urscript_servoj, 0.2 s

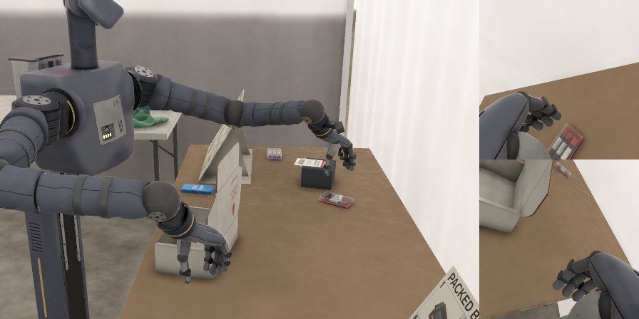R joints 79 66 -83 87 116 -64 -57, 539 -322 933, 0 1 -100, 34 94 0, 42, tips 15 18 124, 21 76 125, 4 75 125, -12 76 122, -28 78 109. L joints 64 39 -51 73 26 -93 72, 677 389 938, 1 1 -100, -60 -80 -2, 79, tips 15 0 124, 21 -94 126, 4 -93 125, -12 -95 121, -28 -96 107. Torso joints 676. Base. Camera 976 -1200 1516, -35 88 -33, 93 37 1
servoj([1.3727, 1.1476, -1.4480, 1.5146, 2.0304, -1.1098, -1.0010]) # right
rq_move(143) # right
set_thumb([0.015, 0.018, 0.124]) # right
set_index([0.021, 0.076, 0.125]) # right
set_middle([0.004, 0.075, 0.125]) # right
set_ring([-0.012, 0.076, 0.122]) # right
set_little([-0.028, 0.078, 0.109]) # right
servoj([1.1106, 0.6721, -0.8915, 1.2686, 0.4614, -1.6220, 1.2566]) # left
rq_move(46) # left
set_thumb([0.015, 0.000, 0.124]) # left
set_index([0.021, -0.094, 0.126]) # left
set_middle([0.004, -0.093, 0.125]) # left
set_ring([-0.012, -0.095, 0.121]) # left
set_little([-0.028, -0.096, 0.107]) # left
set_torso([0.676])
set_base([0.000, 0.000, 0.0000])

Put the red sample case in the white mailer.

servoj([1.3733, 1.1483, -1.4480, 1.5163, 2.0300, -1.1099, -0.9997]) # right
set_thumb([0.015, 0.019, 0.125]) # right
set_index([0.021, 0.075, 0.125]) # right
set_little([-0.028, 0.077, 0.109]) # right
servoj([1.0867, 0.6400, -0.8789, 1.0789, 0.3834, -1.5829, 1.3787]) # left
set_thumb([0.015, 0.000, 0.125]) # left
set_index([0.021, -0.094, 0.125]) # left
set_middle([0.004, -0.094, 0.125]) # left
set_base([0.000, 0.000, -0.0007])
